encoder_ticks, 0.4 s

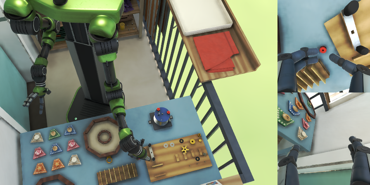R joints -10 -45 138 7 -49 12, 392 -169 153, 99 7 -15, 16 -26 95, 126, tips 0 -75 146, 12 74 147, -12 74 147. L joints 32 12 92 -32 -79 -128, 475 533 32, 0 0 -100, 8 100 0, 24, tips 0 21 130, 12 -20 131, -12 -20 131. Torso joints 683. Base. Camera 851 584 1674, -44 -9 -89, -27 96 3
1931,1533,3614,2131,1487,2183,126,0,-75,146,12,74,147,-12,74,147,2411,2188,3092,1688,1145,597,24,0,21,130,12,-20,131,-12,-20,131,683,0,0,2048

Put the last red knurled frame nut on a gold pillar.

1931,1533,3614,2131,1487,2183,126,0,-75,146,12,74,147,-12,74,147,2413,2183,3048,1683,1188,621,24,0,22,130,12,-20,131,-12,-20,130,683,0,0,2048
